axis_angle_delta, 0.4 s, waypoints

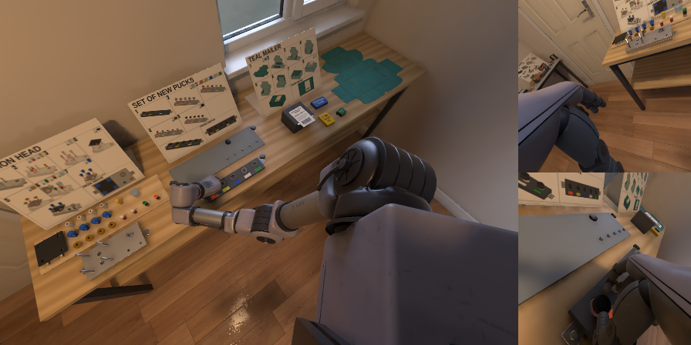R 459 -329 20, 1 2 -100, -41 -91 -2, 14, tips 14 26 108, 23 65 109, 5 44 63, -12 42 57, -28 39 51. L 320 310 187, 0 0 -100, -100 0 0, 96, tips 15 12 123, 26 -105 124, 5 -106 125, -16 -106 122, -40 -102 103. Base. Camera 176 -61 865, 11 -43 -89, -97 -25 0

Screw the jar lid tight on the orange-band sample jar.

right position: 0.1 0.0 0.1; rotation: 0.02 0.07 1.00 2.1; gripper: 1.8; thumb: 0.0 -0.2 0.0; index: 0.0 0.5 0.0; middle: 0.0 0.0 0.2; ring: 0.0 0.0 0.2; little: 0.0 0.0 0.2
left position: 0.0 0.0 0.0; thumb: 0.0 0.0 0.0
base: 0.0 0.0 0.0
